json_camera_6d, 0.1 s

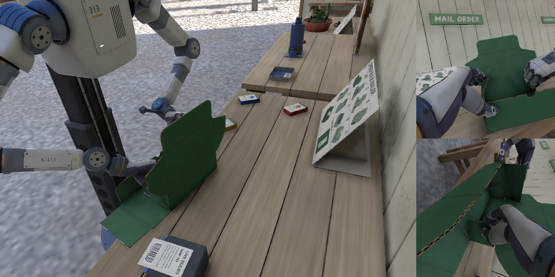R -150 164 881, 62 78 7, 58 -51 64, 0, tips 21 48 120, 23 60 126, 5 55 124, -12 51 121, -28 55 109. L -104 -5 1037, 27 89 -37, -53 46 72, 77, tips 16 -2 125, 20 -96 126, 4 -93 125, -12 -91 122, -28 -93 108. Base. Camera 688, -7 -81 -58
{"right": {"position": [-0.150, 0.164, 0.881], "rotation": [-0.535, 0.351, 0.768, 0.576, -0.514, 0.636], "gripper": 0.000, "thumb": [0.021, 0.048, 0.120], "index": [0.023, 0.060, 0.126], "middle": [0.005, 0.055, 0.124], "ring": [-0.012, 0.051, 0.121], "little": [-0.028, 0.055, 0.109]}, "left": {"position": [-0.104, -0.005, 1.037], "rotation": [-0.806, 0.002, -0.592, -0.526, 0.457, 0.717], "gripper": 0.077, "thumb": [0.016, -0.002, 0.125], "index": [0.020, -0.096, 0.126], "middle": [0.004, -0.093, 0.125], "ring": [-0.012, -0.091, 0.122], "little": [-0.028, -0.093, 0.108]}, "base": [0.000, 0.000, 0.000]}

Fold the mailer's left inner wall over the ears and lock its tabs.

{"right": {"position": [-0.151, 0.164, 0.882], "rotation": [-0.536, 0.352, 0.767, 0.575, -0.513, 0.638], "gripper": 0.000, "thumb": [0.020, 0.073, 0.105], "index": [0.020, 0.037, 0.115], "middle": [0.005, 0.048, 0.120], "ring": [-0.012, 0.050, 0.121], "little": [-0.028, 0.055, 0.109]}, "left": {"position": [-0.109, 0.005, 1.031], "rotation": [-0.855, 0.186, -0.484, -0.430, 0.268, 0.862], "gripper": 0.070, "thumb": [0.015, -0.006, 0.125], "index": [0.020, -0.092, 0.125], "middle": [0.004, -0.091, 0.125], "ring": [-0.012, -0.090, 0.122], "little": [-0.028, -0.091, 0.109]}, "base": [0.000, 0.000, 0.000]}
